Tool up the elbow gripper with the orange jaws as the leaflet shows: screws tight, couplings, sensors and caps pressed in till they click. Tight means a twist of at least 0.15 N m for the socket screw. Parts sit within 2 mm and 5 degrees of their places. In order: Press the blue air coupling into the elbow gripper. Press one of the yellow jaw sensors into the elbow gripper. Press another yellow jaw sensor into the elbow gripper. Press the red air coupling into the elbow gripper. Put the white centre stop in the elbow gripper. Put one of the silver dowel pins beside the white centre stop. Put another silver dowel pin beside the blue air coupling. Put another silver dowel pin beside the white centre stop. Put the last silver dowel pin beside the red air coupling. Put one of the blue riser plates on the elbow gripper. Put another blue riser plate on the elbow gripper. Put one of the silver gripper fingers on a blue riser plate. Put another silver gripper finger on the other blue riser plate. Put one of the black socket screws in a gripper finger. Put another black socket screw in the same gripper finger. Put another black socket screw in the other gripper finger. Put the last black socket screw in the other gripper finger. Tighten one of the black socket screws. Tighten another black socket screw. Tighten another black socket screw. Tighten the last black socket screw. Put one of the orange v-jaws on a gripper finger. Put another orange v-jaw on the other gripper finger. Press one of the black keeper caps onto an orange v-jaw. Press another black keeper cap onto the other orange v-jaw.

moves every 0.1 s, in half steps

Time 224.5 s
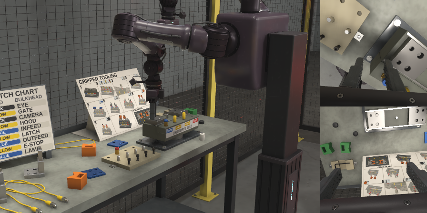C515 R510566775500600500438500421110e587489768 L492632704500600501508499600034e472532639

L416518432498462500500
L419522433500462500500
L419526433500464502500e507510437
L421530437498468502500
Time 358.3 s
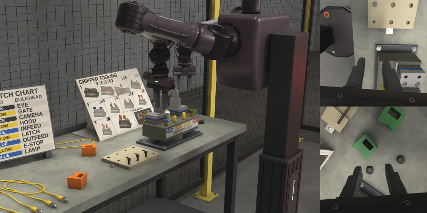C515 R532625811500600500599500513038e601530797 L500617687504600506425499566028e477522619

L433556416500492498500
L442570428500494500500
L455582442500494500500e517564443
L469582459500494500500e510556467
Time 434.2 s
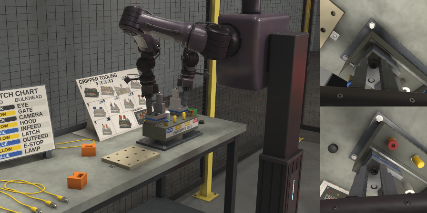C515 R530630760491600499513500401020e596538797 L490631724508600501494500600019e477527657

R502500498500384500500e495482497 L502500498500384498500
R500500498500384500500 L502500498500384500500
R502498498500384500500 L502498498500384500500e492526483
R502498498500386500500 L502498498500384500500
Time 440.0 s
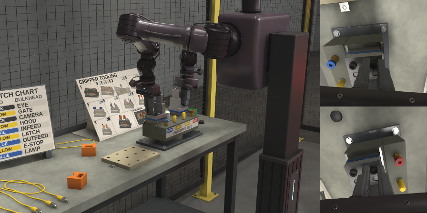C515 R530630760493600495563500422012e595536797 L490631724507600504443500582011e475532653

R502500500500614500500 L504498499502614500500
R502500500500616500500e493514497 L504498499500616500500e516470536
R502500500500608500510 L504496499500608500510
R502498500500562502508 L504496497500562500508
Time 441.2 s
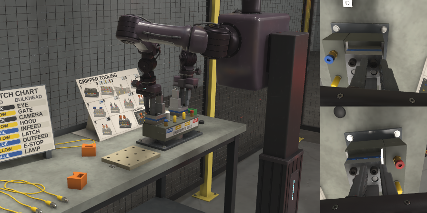C515 R530631760496600492585500447020e595534796 L490631724504600507419499558019e475534651

R502498498500394500486 L502500498500394500487e497520496
R502498498500440500500 L502500498500440500500
R502498500500494502500 L502498500500494500500
R502500500500552502500 L502498498500552500500
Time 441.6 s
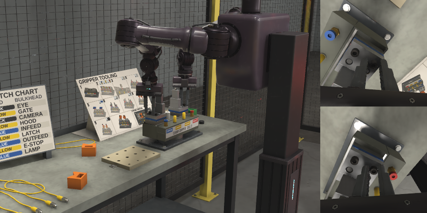C515 R530630760499600491600500490013e592532795 L490631724501600508401500516019e474537650

R502500500500594500500e511516506 L504498499500594500500
R502500500500612500500 L502498500500612500500e506476517
R502500500500616500500 L502498500500616500500
R500500500500616500500 L504498499500616500500e510474529
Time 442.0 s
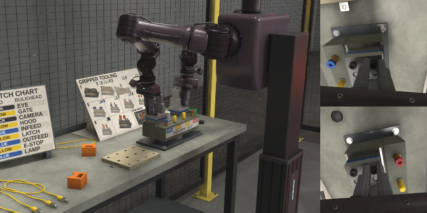C515 R530630760493600495563500422011e596536797 L490631724507600505443500582012e475532653

R500500500500616500500 L504498499500616500500
R500500500500616500500e489516498 L504498499500616500500e516470536
R500500500500606500510 L504498497500606500510
R500500500500560500500 L504498497500560500508
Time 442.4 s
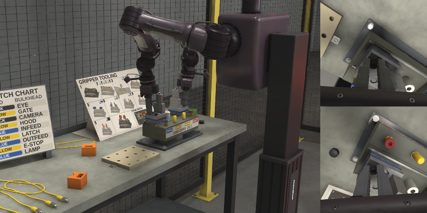C515 R530630760492600502482500402011e595539797 L490631724508600498525500597012e478526660

R500500500500506500500 L504498497500506500500
R500500500500450502500 L504498497500448500500
R502500498500404500500e506486501 L502498498500404500500e487524476
R504498497500386500500 L502498498500388500500
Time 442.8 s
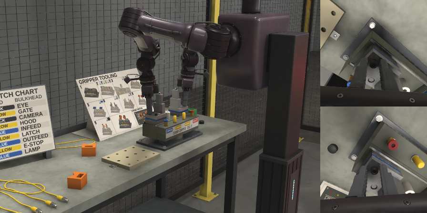C515 R530631760492600499513500401021e595538797 L490631724509600500494500600020e477528657

R502496498500384500500 L502498498500384500500
R502498498500384500500e491480496 L502500498500384500500e492526479
R500498498500386502500 L500500498500386500500
R502498500500386502500 L502498498500384500500
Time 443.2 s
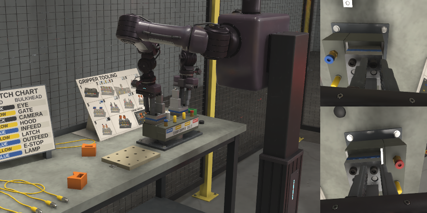C515 R530630760495600493585500447021e595534796 L490631724505600507419500559020e475534651

R502500498500394500486e475476489 L502498498500394500486
R502500498500438500500 L502500498500438500500
R502498500500494500500 L502500500500494500500
R502498500500552500500 L502500500500552500500e502488508
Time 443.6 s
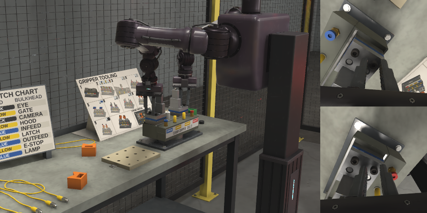C515 R530631760499600491600500490021e592531795 L490631724502600508401500516020e474538650

R502498500500594500500 L502498500500596500500
R502498498500612500500 L502498500500612502500
R500498498500616500500 L502498500500614502500e509472525
R500498498500616500500 L502498500500616500500
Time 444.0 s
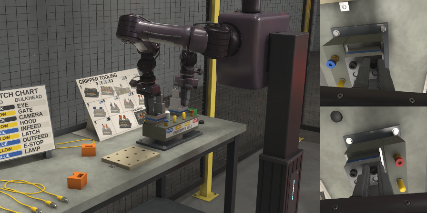C515 R530631760493600495563500422012e596536797 L490631724507600505443500582011e475532653

R500498500500614500500e496514499 L502498500500616500500
R500498500500614500500 L502498498502616500500e515470534
R500498500500606500510 L502498498502606500510
R500498500500562500508 L502498498500560500509
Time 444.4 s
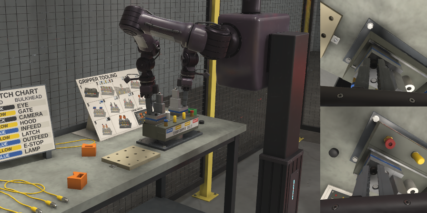C515 R530631760492600501483500402012e595539797 L490631724509600498525500597011e478526660

R500498500500516500500 L502496498500514500500
hold
hold
hold
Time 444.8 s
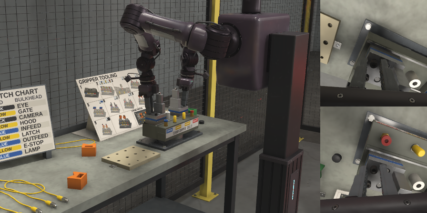C515 R530630760492600502476500403020e594539796 L490631724509600497531500595020e479525660

hold
hold
hold
L502500498
R502498498502490500500 L502500498500490500500
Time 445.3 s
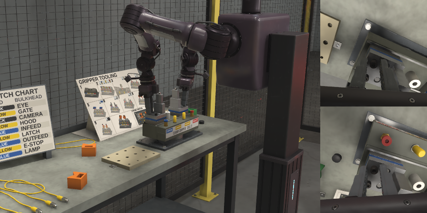C515 R530630760492600502477500403020e594539797 L490631724509600497530500595020e478525660

R502498498500450500500 L502500498500450500500
R502500498500406500500 L502498498500408500500
R502500498500388502500e504486501 L502498498500388500500e489528476
R502498498500386502500 L502498498500386500500
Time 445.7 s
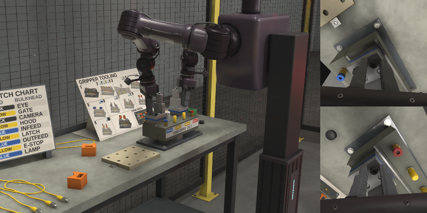C515 R530631760492600496545500411020e596537797 L490631724508600503462500593020e476530655

R502498498500386500500 L502498498500386500500
R502498498500384500500e482480493 L502500500500384500500e495526487
R500498498500384500500 L502500498500384500500
R500498500500394500486 L500498498500394500486
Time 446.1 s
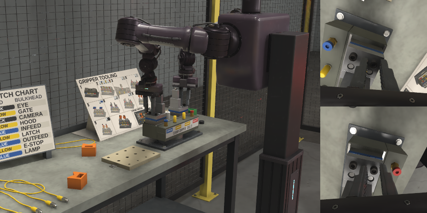C515 R530631760498600491597500477020e594533796 L490631724502600508405500530020e474536650

R502498498500438500500 L502500498500438500500
R502498498500494502500 L502498500500494500500
R504500499500552500500e507506503 L504498499500552500500e502486510
R504500499500594500500 L502498500500596500500
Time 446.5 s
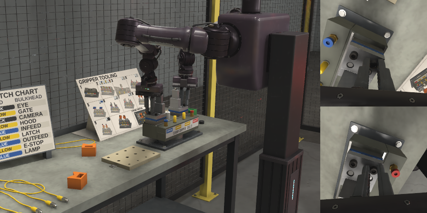C515 R530630760497600492594500467011e593533795 L490631724503600508408500540012e474536650

R502498498500612500500 L502498500500612500500
R500500498500616500500e507520505 L502498500500614500500e510472527
R500498500500616500500 L502498498500616502500
R500498500500614500500 L502498498500616502500
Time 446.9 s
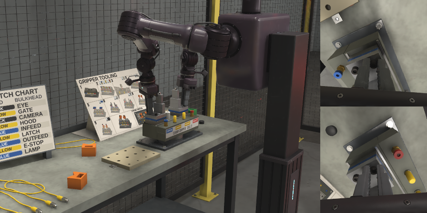C515 R530631760492600497534500406011e596537797 L490631724508600502473500596012e476531654

R500498500500616500500e491514498 L502498498500616500500
R500498500500606500510 L502498498500606500510e515474532
R500498500500562500500 L502498498500560500508
R500498500500508500500 L502498498500506500500
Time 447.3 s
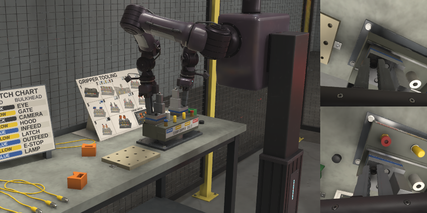C515 R530631760492600502475500403011e594539796 L490631724508600497532500595012e479526660

R500498500500448500500 L502498498502448500500
R502500500500404500500 L502498498500404500500e486524474
R502498498500388502500 L502498498500388500500
R502498498500384502500 L502498500500386500500
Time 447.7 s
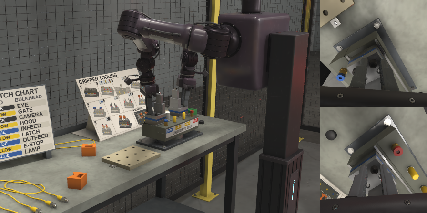C515 R530630760492600496544500410021e596537797 L490631724508600503462500593020e476530655

R502500498500384500500e489482496 L502500498500384500500e492528479
R502498498500384500500 L502500498500384500500
R502498498500384500500 L502498498500384500500
R502498498500394500486e475480489 L500498498500394500487e500520500
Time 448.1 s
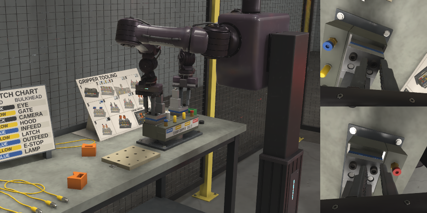C515 R530631760498600491597500477021e594534796 L490631724502600508404500530020e474536650

R502498498500438502500 L502500498500438500500
R502498500500494502500 L504498499500494500500
R504500499502552500500 L504498499500552500500
R502498500502596500500 L502498500500596500500
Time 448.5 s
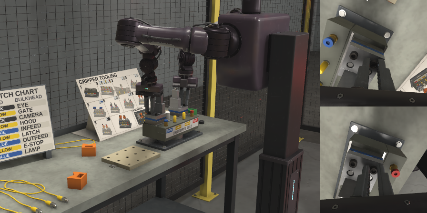C515 R530631760498600492597500477012e593533795 L490631724502600508405500530012e474537650

R502498500500612500500e514518507 L502500500500612500500e506476517
R502498500500614500500 L502500500500614500500
R500498500500616500500 L502500500500616500500
R500498500500616500500e498516500 L502498498500616500500e513472532
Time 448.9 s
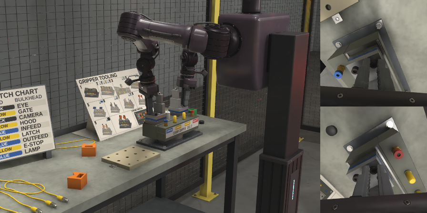C515 R530631760492600497534500406012e596537797 L490631724509600502473500596012e476531654

R500498500500616500500 L502498498500616502500
R502498500500606502510 L502498498500606502510
R502498500500562502508 L502498498500562500508
R502498500500506500500 L502498498502506500500
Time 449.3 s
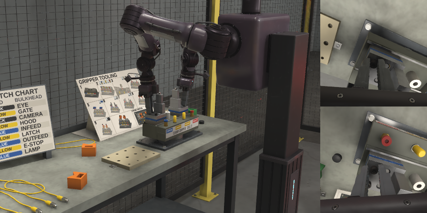C515 R530631760491600502476500403022e595540797 L490631724508600497532500595012e478526660

R502498498500448500500e500488500 L502498498502448500500e494512489
R502498498500404500500 L502498498500404500500
R502498498500388500500 L502500498500386500500
R502500498500386500500e495482497 L502500498500384500500e489530476
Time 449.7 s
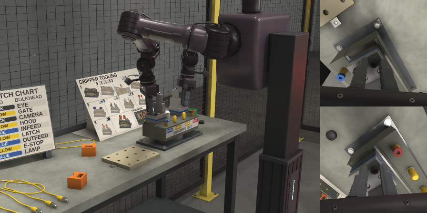C515 R530630760492600496544500410020e596538797 L490631724508600504462500592020e476531655

R502500498500384500500 L502498498500386500500
R502498498500384500500 L502498498500386500500
R502498498500384500500e480480490 L502500498500384500500e494524491
R502498498500392500487 L500500500500392500487
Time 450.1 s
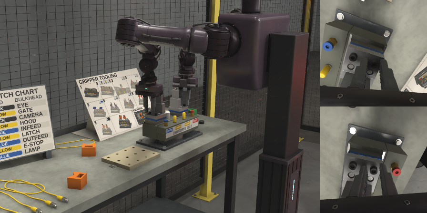C515 R530631760498600491597500477020e594533796 L490631724502600508405500530020e474536650

R502498498500438502500 L502498498500438500500
R502498500500494502500 L502498498500494500500
R502500500500552500500 L502498500500552500500
R502500498500596500500e511516506 L502498500500596500500e505480515
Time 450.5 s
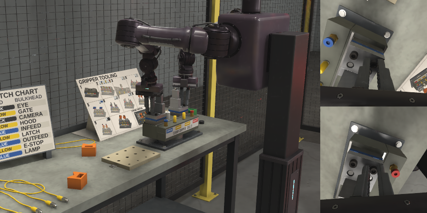C515 R530630760497600492594500467011e593533796 L490631724503600508408500540011e474537650

R502500498500612500500 L502500500500612500500
R502500500500616500500 L502500500500616500495
R500500500500616500500e502518502 L502500500500616500500e510470531
R500498500500614500496 L502500498502614500500
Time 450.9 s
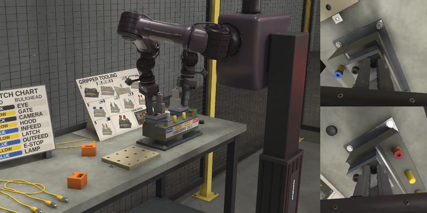C515 R530630760492600497534500406011e596537797 L490631724509600502473500596010e476531655

R500498500500616500500 L502500498502616500500
R500498500500606500510e487514497 L502500498500606502510
R500498500500562500500 L502500498500562502500
R500498500500516500500 L502500498500514500500
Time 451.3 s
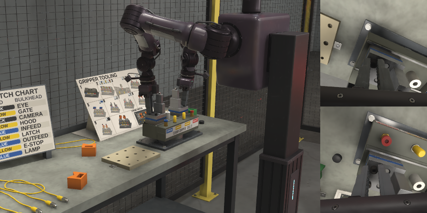C515 R530630760492600502474500403021e594540796 L490631724508600497532500595010e478526660

hold
L502500498
R502500498500498500500
hold
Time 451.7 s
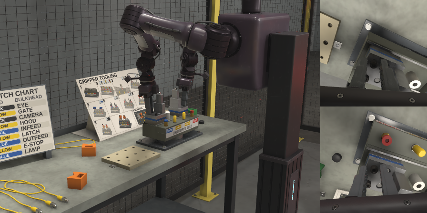C515 R530631760492600502476500403021e594540797 L490631724508600497531500595020e478526660

R504498497
hold
hold
hold
R502500498500450500500 L502498498500450500500
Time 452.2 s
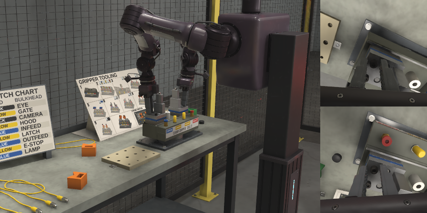C515 R530630760492600502476500403021e594540797 L490631724508600497531500595020e478526660

R502500498500402500500e506488501 L502498498500402500500e486526474
R502498498500386500500 L502500498500386500500
R500496498500384502500 L502500498500384502500
R502498498500384500500e493482495 L502500498500384500500e489526478
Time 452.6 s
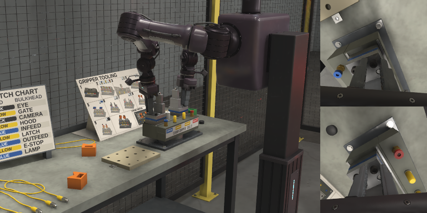C515 R530630760493600495554500416021e596537797 L490631724507600504452500588020e475533653

R502498500500386500500 L502498498500386500500
R502500498500386500500e480480492 L502498498500386500500
R502500498500392500486 L500498500500392500486
R502498498500438502500 L502500498500438500500
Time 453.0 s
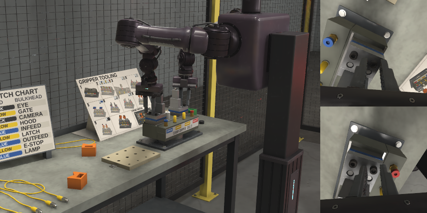C515 R530631760499600491599500486021e592533795 L490631724502600508402500521020e474538650

R502498500500494502500 L502500498500494500500
R504498499500552500500e505506503 L502498500500552500500e503486505
R502498500500594500500 L502496500500596500500
R502498498500612500500 L502496500500612500500
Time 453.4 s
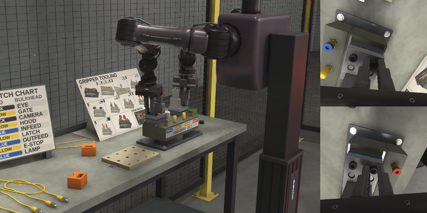C515 R530631760496600492590500457012e594534796 L490631724504600507413500550012e474536651

R502498498500616500500e507520505 L502496500500614500500e510470527
R500498498500616500500 L504496499502616502500
R500498500500614500500 L504496499502616502500
R500498500500614500500e489514498 L504496499500614500500
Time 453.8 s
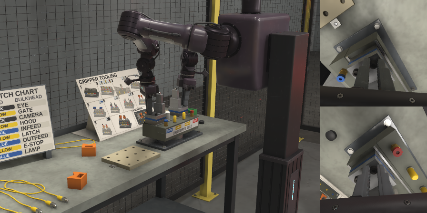C515 R530631760492600498524500403012e596538797 L490631724508600501483500599012e476530656

R500498500500608502510 L504496499500606500510
R500498500500562502508 L504496497500562500508
R500498500500506500500 L504496497500508500500
R500498500500448500500 L502498498500448500500
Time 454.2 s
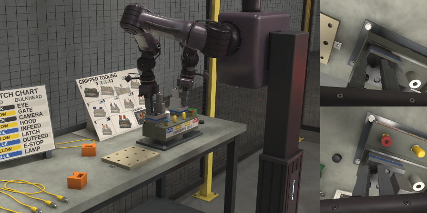C515 R530630760492600502478500403020e595540797 L490631724508600497530500596020e478526660

R502500498500404500500e506488501 L502500498502404500500
R502500498500388500500 L501500496500388500500e488530470
R502496498500386500500 L499498496500384500500
R502496498500384502500 L502498500500384500500
